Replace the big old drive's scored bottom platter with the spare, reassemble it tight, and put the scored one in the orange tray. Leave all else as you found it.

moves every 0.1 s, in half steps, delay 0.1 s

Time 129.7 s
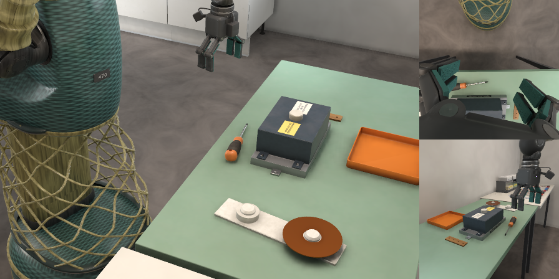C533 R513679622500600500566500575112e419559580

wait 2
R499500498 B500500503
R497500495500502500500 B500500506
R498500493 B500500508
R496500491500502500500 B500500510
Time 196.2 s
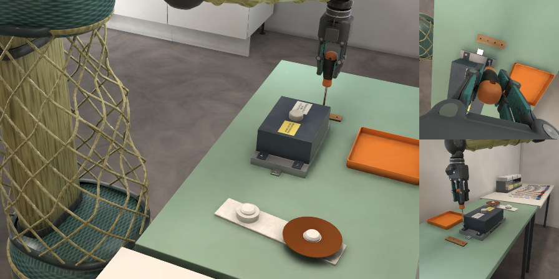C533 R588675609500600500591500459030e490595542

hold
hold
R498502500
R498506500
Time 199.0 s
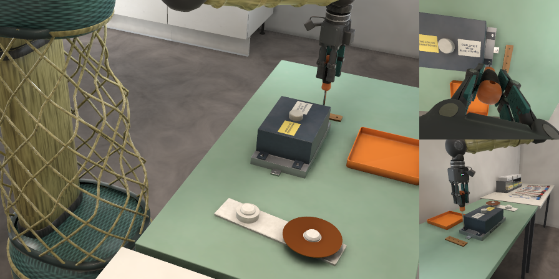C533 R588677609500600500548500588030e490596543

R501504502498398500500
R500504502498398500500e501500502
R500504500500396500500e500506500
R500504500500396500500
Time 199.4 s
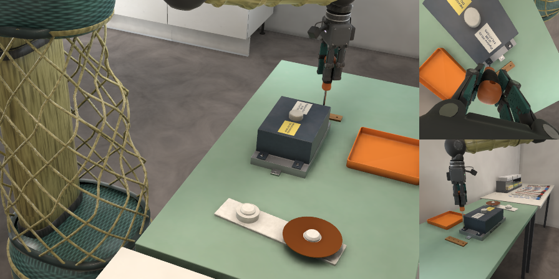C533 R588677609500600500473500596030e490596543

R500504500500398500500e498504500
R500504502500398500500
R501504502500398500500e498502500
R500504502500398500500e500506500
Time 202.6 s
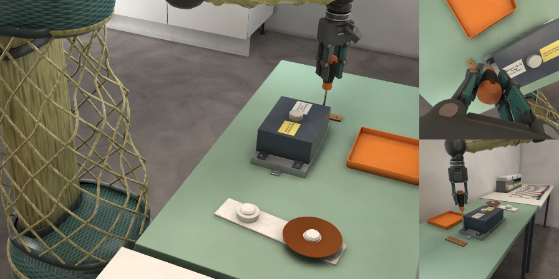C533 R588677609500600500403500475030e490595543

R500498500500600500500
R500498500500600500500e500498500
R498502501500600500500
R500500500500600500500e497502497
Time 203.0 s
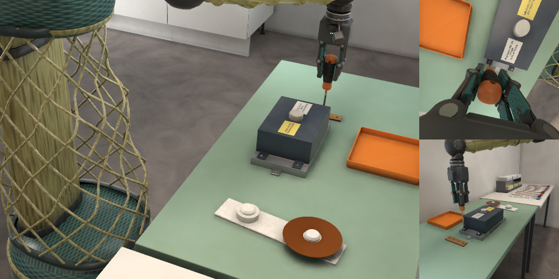C533 R588677609500600500413500548030e490595543

R500498498502600500500
R498500500502600500500e499504498
R500498500500600500500e497504497
R498500500500600500500
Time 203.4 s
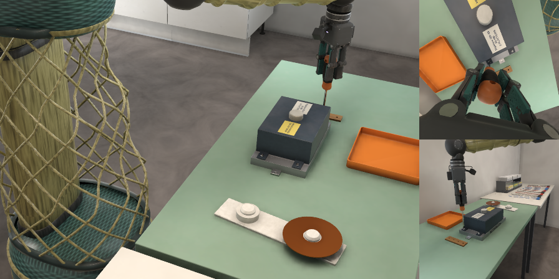C533 R588676609500600500470500595030e490595543

R498498500500600500500e502498500
R498498501500600500500e502504500
R500500502500600500500e498506500
R500498500500600500500
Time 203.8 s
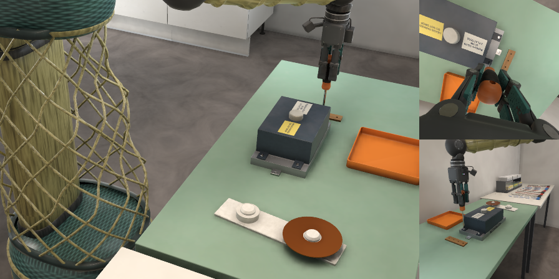C533 R588676609500600500544500590030e490595542

R500500500502602500500e500498500
R498502501502598500500e502504500
R498502500500568500500
R500506500500534500500
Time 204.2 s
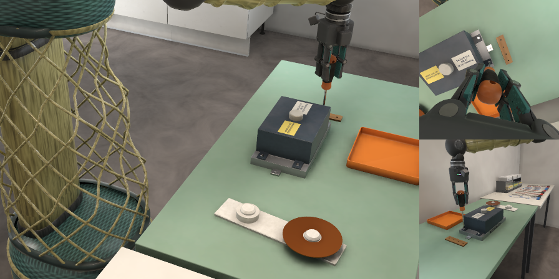C533 R588677609500600500593500538030e490595542

R500506500500496500500e503508503
R500504502498462500500e501510502
R500504502498432500500
R500504500500410500500e500500500
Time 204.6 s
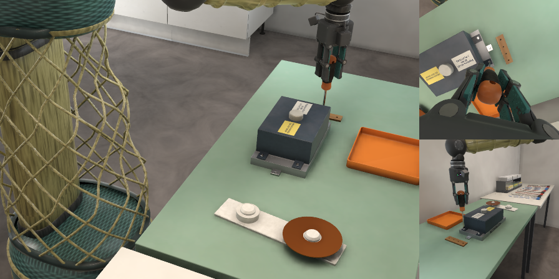C533 R588677609500600500588500548030e490596542

R500504500500400500500
R500504500500396500500e503504503
R502504500500396500500e501506502
R502504500500396500500e501504502
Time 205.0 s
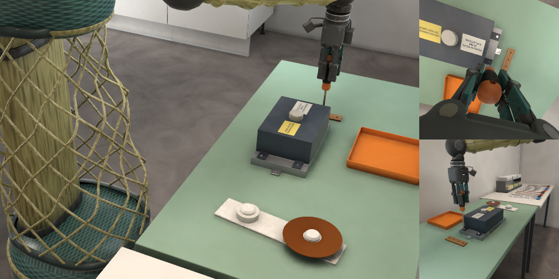C533 R588677609500600500532500595030e490595542

R500504502498398500500e501502502
R500504502498398500500
R500504500500396500500e500502500
R500504500500396500500e500508500
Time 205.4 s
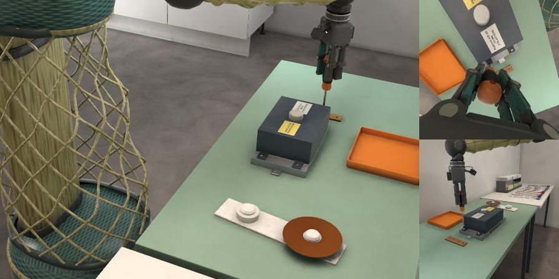C533 R588677609500600500457500590030e490595543

R500504502500396500500
R500504502500398500500e503502503
R500504502498398500500e500506500
R500504502500396500500
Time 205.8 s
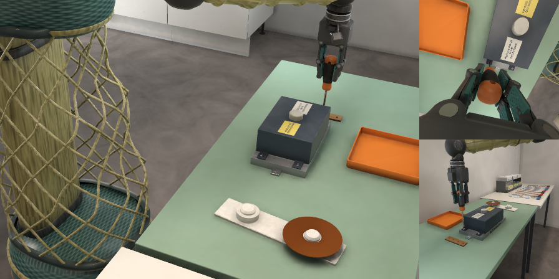C533 R588677609500600500406500535030e490595543

R500504500500396500500e500502500
R500504502500396500500
R500504502500396500500e498504500
R500504502500398500500e498506500
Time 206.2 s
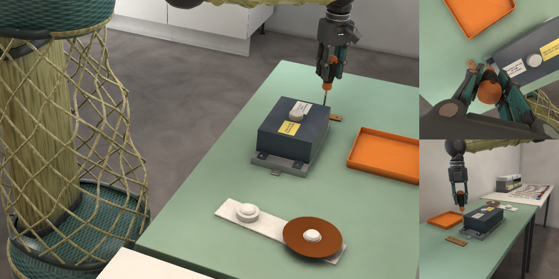C533 R588677609500600500409500459030e490595543

R498504501500398500500e500504500
R498504500500396500500e502504500
R498504500500396500500
R498504500500396500500e502502500
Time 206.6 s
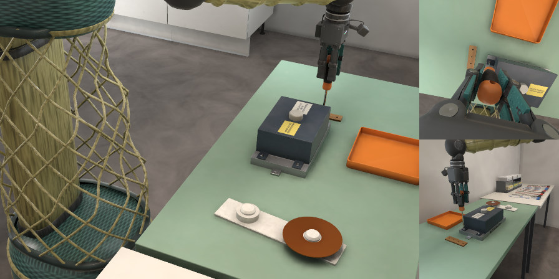C533 R588677609500600500463500407030e490595543

R500504502500396500500e498506500
R500504500500402500500
R500504500500436500500e500504500
R500504502500476500500
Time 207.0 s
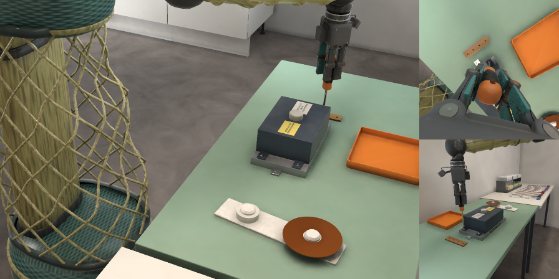C533 R588677609500600500533500406030e490595543

hold
R500504500
hold
R500500500
R500494500500504500500
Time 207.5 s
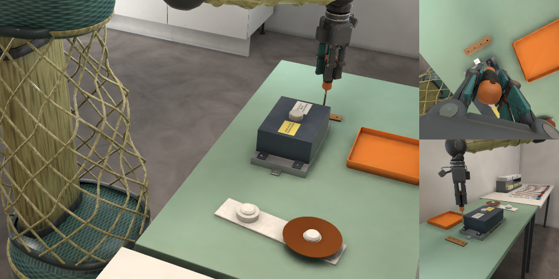C533 R588677609500600500538500407030e490595543

R500494502500534500500
R500496502500570500500e503498503
R500498502500592500500e503504503
R500500500500598500500e503502503
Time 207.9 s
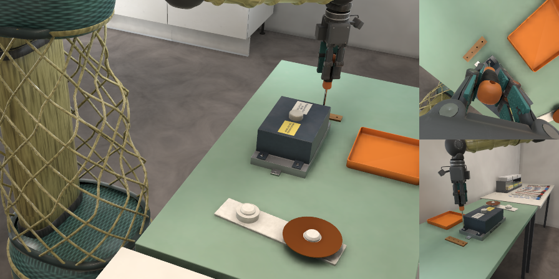C533 R588676609500600500503500400030e490595543

R502498500500600500500e501500502
R502498500500600500500
R500500500500600500500e500502500
R500500500500600500500
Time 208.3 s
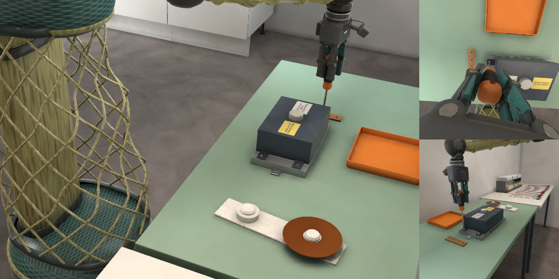C533 R588676609500600500433500426030e490594543

R500500500502600500500e502502500
R500498500502600500500e502502500
R500500500500600500500e500504500
R500498500500600500500
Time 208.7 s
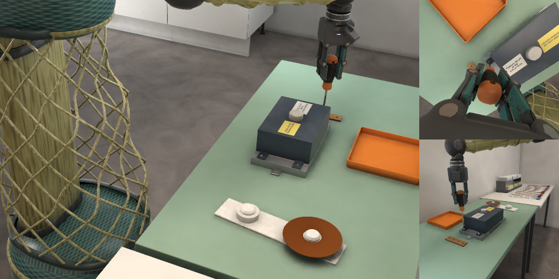C533 R588676609500600500400500492030e490595543

R500500500500600500500e500502500
R500498498500600500500
R499500498500602502500e498502500
R498498500500600500500
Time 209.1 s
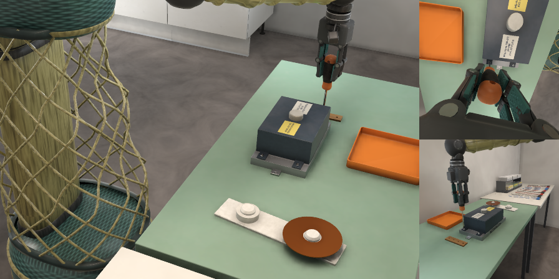C533 R588676609500600500423500563030e490595543

R498500501500598500500e497502497
R500498500500600500500
R500500500500602500500e500502500
R500498500500602500500
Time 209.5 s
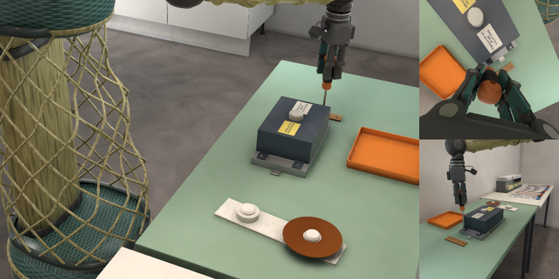C533 R588676609500600500487500599030e490594543

R498500501500600500500e497502497
R498498500500600500500
R498500501502600500500e502504500
R500498500500600500500e500504500
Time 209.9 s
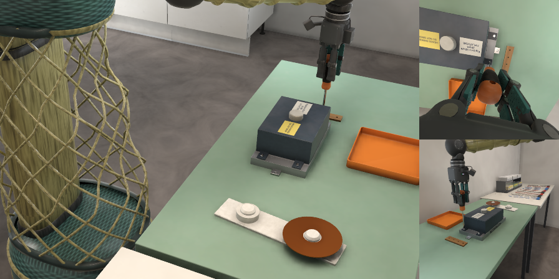C533 R588676609500600500559500581030e490594543

R498500501500598500500
R500502502500572500500e498502500
R500506502500538500500
R500506500500498500500
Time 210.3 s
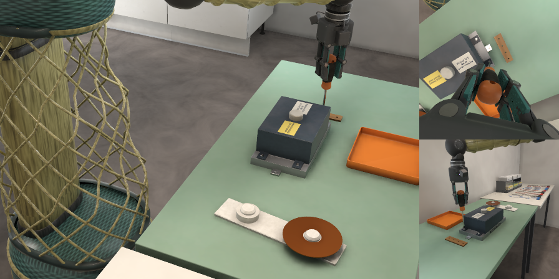C533 R587677609500600500595500532030e490595543

R500504498500466500500
R500504500500436500500e500502500
R500504500500412500500e500506500
R500504500500400500500e500504500
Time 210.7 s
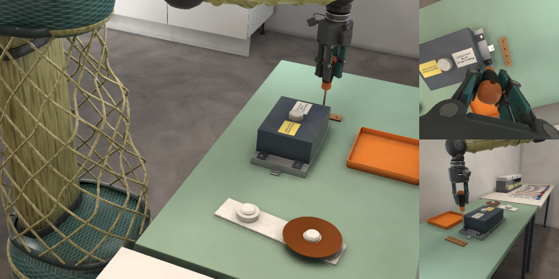C533 R588677609500600500580500560030e490595543

R500504500500396500500e500504500
R500504500498394500500
R500504500498396500500e503502503
R502504500500396500500
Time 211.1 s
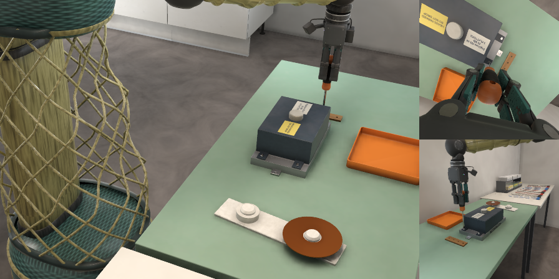C533 R588677609500600500515500599030e490595543

R500504500500396500500e500504500
R500504502500396500500e501506502
R500504502498398500500e501504502
R500504502500398500500
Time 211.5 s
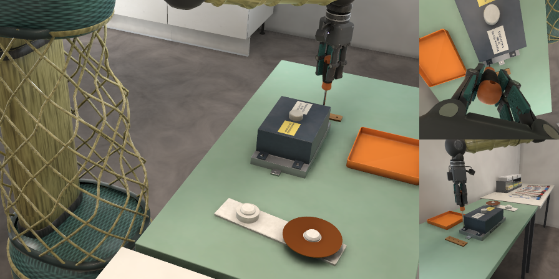C533 R588677609500600500442500581030e490595543

R500504500500398500500e500502500
R500504500500398500500e500506500
R500504500500398500500e500506500
R500504502500398500500
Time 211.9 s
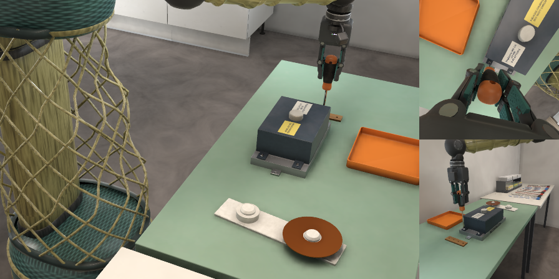C533 R588677609500600500402500518030e490595543

R500504502500396500500e498502500
R500504502500396500500
R500504502500398500500e498504500
R498504501500398500500e497508497
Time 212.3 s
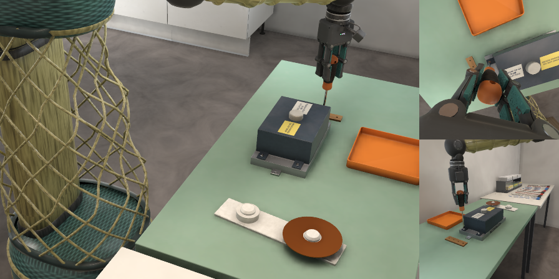C533 R588677609500600500417500444030e490594543

R498504500500398500500
R498504500500398500500e502502500
R498504500500398500500e502506500
R500504500500398500500e500506500
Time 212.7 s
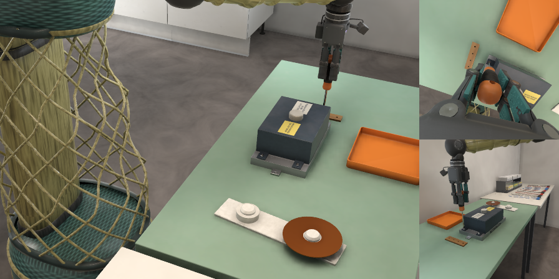C533 R588677609500600500480500402030e490595543

R500504500500400500500
R498504500500432500500e500502500
R498504501500472500500
hold
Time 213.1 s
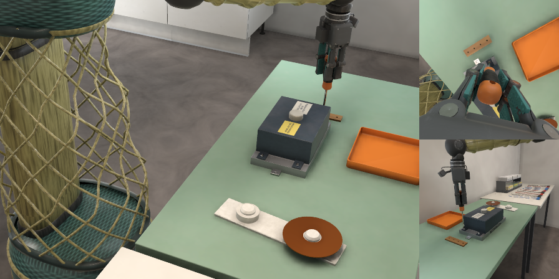C533 R588677609500600500537500407030e490595543

R500504500
hold
R500500502
R500496502500502500500
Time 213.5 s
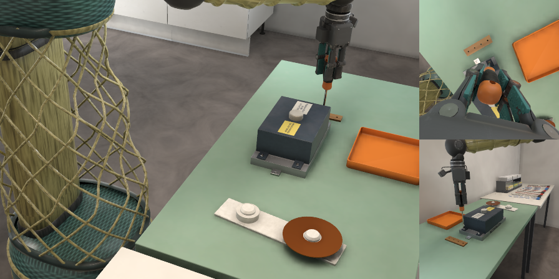C533 R588677609500600500538500408030e490595543

R500494500500532500500
R500496500500570502500e501502502
R500498502500590502500
R501500502500598500500e500502500
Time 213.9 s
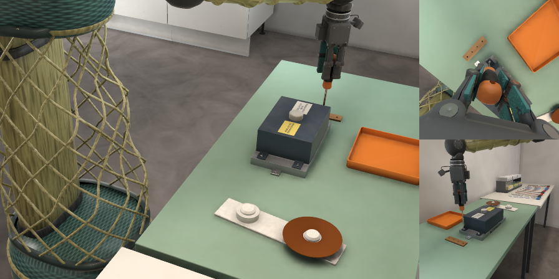C533 R588676609500600500504500400030e490595543

R502498500500600500500
R500500498500600500500e500502500
R500498498500600500500e497504497
R500502500500600500500
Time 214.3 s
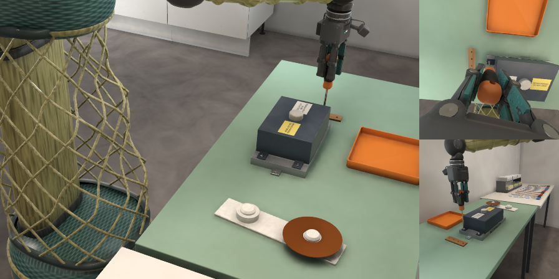C533 R588676609500600500435500424030e490594543

R500500500500600500500e500498500
R500498500500600500500e500504500
R500498500500600500500
R500500500500600500500e500502500
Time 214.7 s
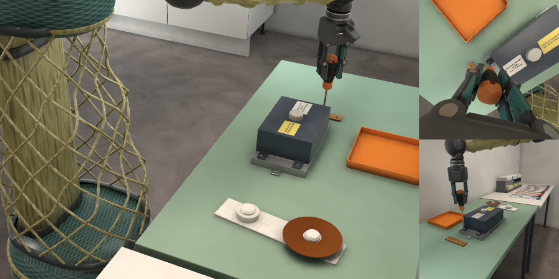C533 R588676609500600500401500490030e490595543

R500500500500600500500
R498500500500600502500e500502500
R500498500500600502500
R500500500500600500500e500504500
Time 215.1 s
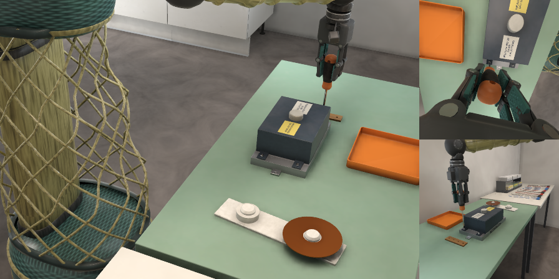C533 R588676609500600500421500561030e490594543

R500498500500600500500
R498500500500600500500e497500497
R498498500500600500500
R498500501500600500500e497502497
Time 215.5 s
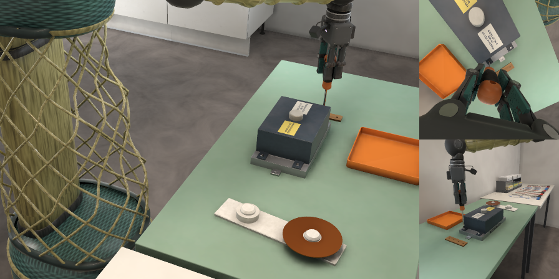C533 R588676609500600500485500599030e490594543

R500498502500602500500
R500500500500602500500e500502500
R500498500500600500500
R498500501502600500500e502502500
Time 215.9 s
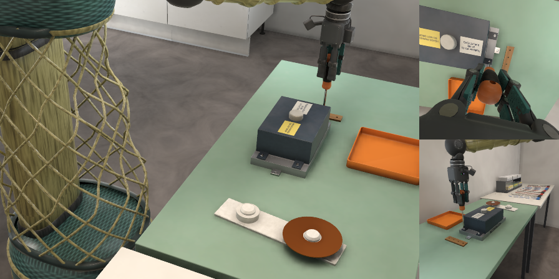C533 R588676609500600500558500582030e490594543

R498498500500598500500e502502500
R498504500500576500500
R500506500500542500500
R500506500500502500500e501506502
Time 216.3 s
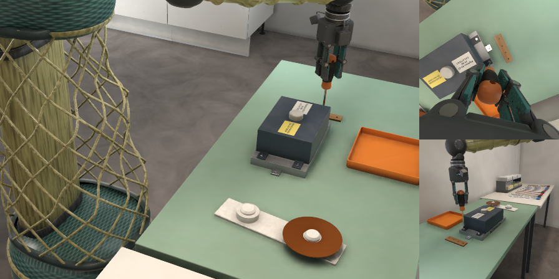C533 R588676609500600500595500532030e490594542

R500504502500468500500e498508500
R500504500500438500500
R500504500500414500500e500502500
R500504500498400500500e500506500
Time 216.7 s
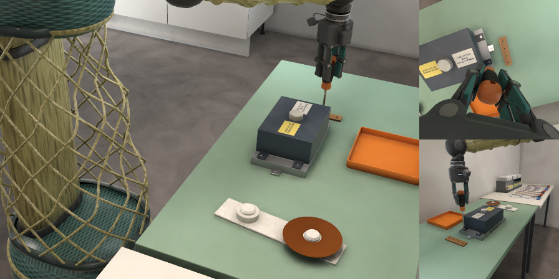C533 R588677609500600500581500559030e490594543

R500504500498396500500
R502504500500396500500e501500502
R502504500500396500500e501506502
R500504502498396500500e501506502
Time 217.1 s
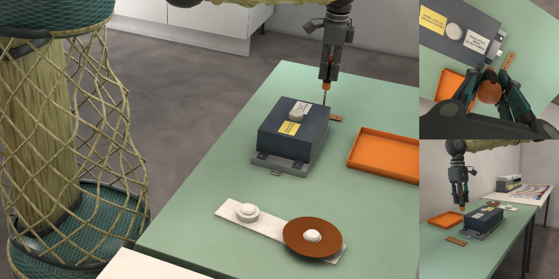C533 R588677609500600500517500599030e490594543

R500504502498396500500
R500504500500396500500e500504500
R500504500500398500500
R500504500500398500500e500504500
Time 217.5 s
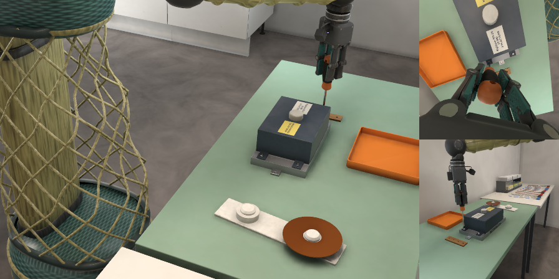C533 R588677609500600500444500583030e490594543

R501504502500396500500e501506502
R501504502498396500500e500506502
R500504502498396500500
R500504502500396500500e500500500
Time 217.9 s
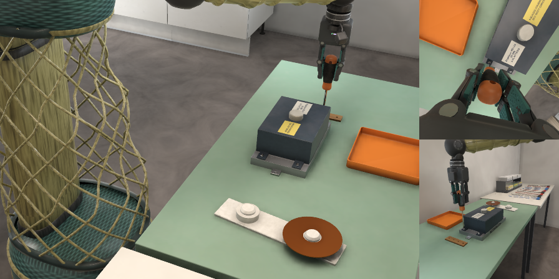C533 R588677609500600500402500520030e490595543

R500504502500398500500e500506500
R500504502500398500500e500506500
R500504500500398500500e497504497
R498504501500398500500
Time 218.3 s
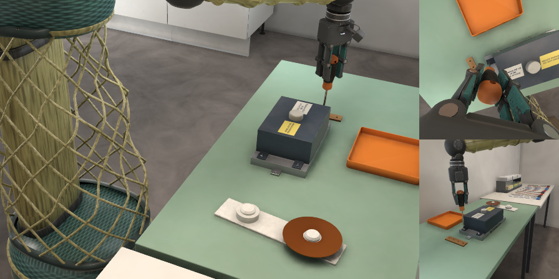C533 R588677609500600500416500446030e490595543

R498504501500398500500e500502500
R500504502500398500500e500508500
R500504500500398502500e498506500
R498504500500398502500
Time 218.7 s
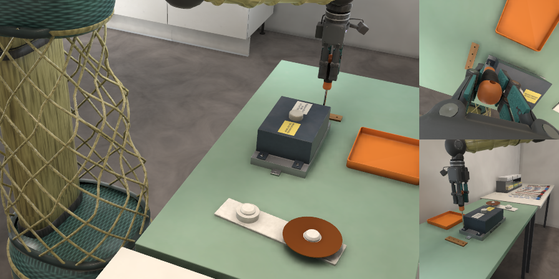C533 R588677609500600500478500403030e490595543

R498504500500398500500e502500500
R498504501500428500500
R500504500500468500500
R500504500
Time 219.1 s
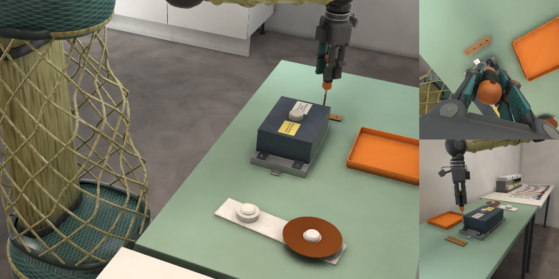C533 R588677609500600500537500407030e490595543

hold
hold
R500500500
R500496500500502502500
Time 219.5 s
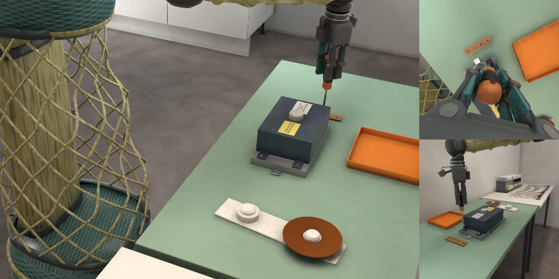C533 R588677609500600500538500408030e490594543

R500494502500528502500e498502500
R500496502500566500500
R500500502498590500500e501502502
R500498500500598500500
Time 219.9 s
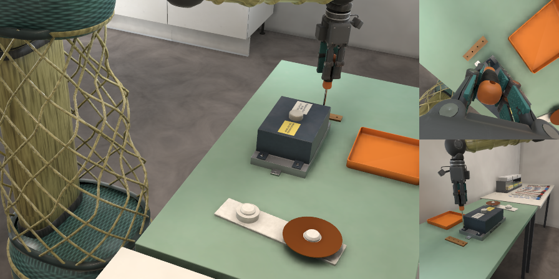C533 R588676609500600500506500400030e490594543

R500500500500598500500e500502500
R502498500500600500500
R500500500500600500500e500502500
R500498500500600500500e500504500
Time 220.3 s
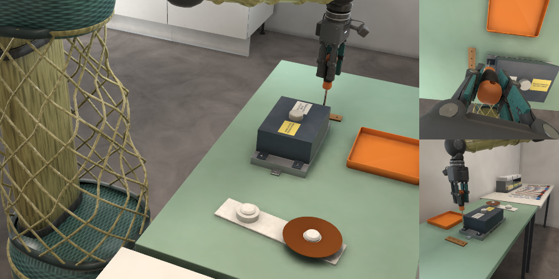C533 R588676609500600500436500423030e490594543

R500500500500600500500
R502498499500600500500e503498503
R500500500500600500500e500506500
R500500500500600500500
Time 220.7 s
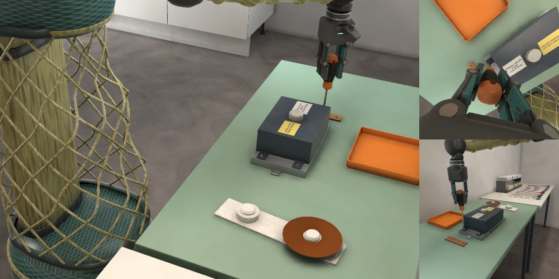C533 R588676609500600500401500488030e490594543

R500498498500600500500e500496500
R498500500500600500500e499506498
R498498500500600500500
R500498500500600500500e500498500
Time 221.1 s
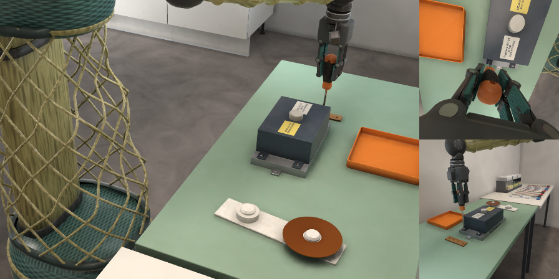C533 R588676609500600500420500560030e490594543

R500498500500600500500
R498502501500600502500e498502500
R500498500500600500500
R498502500500600500500e497504497
